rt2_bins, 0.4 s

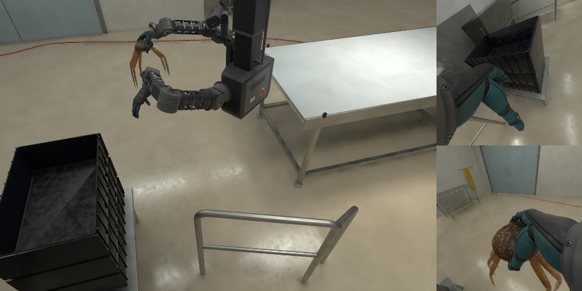R 609 237 1358, 26 59 -77, 91 -41 0, 96, tips -8 5 121, 26 112 120, 1 127 118, -15 115 118. L 397 478 1132, 10 -4 -99, 6 -100 4, 96, tips 15 12 123, 21 -106 124, 4 -106 125, -13 -107 122. Base. Camera -775 1224 2171, 44 -55 -71, -78 -62 0

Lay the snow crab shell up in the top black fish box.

0 128 128 128 128 128 128 32 128 128 128 128 128 128 128 128 128 128 128 128 128 128 128 128 128 128 0 128 128 128 128 128 128 128 128 128 128 128 128 143 148 144
